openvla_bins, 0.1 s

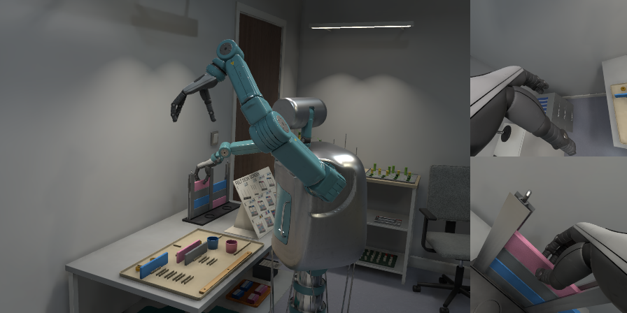R -179 135 2238, -14 97 20, -90 -21 38, 19, tips 16 32 123, 22 66 124, 3 65 123. L -126 -120 1289, -3 98 19, 99 0 15, 96, tips 15 12 123, 21 -106 124, 4 -106 125. Base. Camera 750, 4 -98 -18

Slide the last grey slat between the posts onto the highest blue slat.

128 128 128 128 128 128 75 127 127 129 128 128 128 128 128 128 128 128 128 128 128 128 255 128 128 128 128 128 128 128 128 128 128 128 128
